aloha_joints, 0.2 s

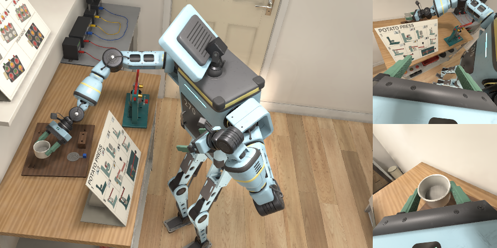R joints 105 32 -129 69 -9 -17 -55, 736 -244 124, 88 24 -41, 26 -97 0, 71. L joints 73 67 -11 121 -51 91 -9, 308 254 444, 16 -76 -62, -97 -25 5, 110. Torso joints 504. Base. Camera 974 1062 1533, -44 -57 -70, -84 54 10
[1.279, 1.162, -0.187, 2.111, -0.893, 1.590, -0.154, 1.00, 1.825, 0.551, -2.247, 1.212, -0.152, -0.294, -0.964, 0.64, 0.504, 0.000, 0.000, 0.000]

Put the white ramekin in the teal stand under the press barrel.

[1.280, 1.162, -0.187, 2.112, -0.893, 1.590, -0.153, 1.00, 1.859, 0.552, -2.271, 1.230, -0.123, -0.293, -0.971, 0.56, 0.504, 0.000, 0.000, 0.000]
